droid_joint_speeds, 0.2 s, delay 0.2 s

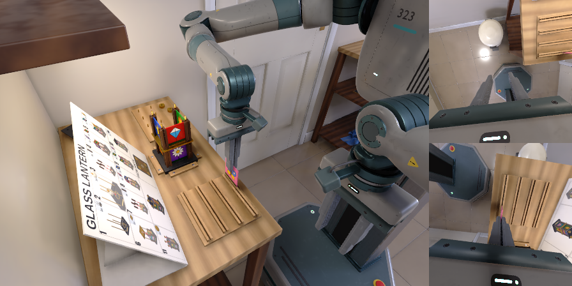R joints 70 43 -87 129 71 -90 -7, 448 -175 96, 0 1 -100, 100 5 0, 2. L joints 87 38 -95 137 84 -88 103, 407 141 178, 0 0 -100, 6 -100 0, 46. Torso joints 762. Base. Camera 719 265 630, -33 -67 -66, -90 45 -1

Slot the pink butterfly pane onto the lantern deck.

[0.22, 0.23, 0.26, -0.02, 0.39, -0.12, 0.38, 1.00, 0.00, -0.01, 0.00, 0.00, 0.00, 0.00, 0.01, 0.64, 0.000, 0.000, 0.000, 0.00]
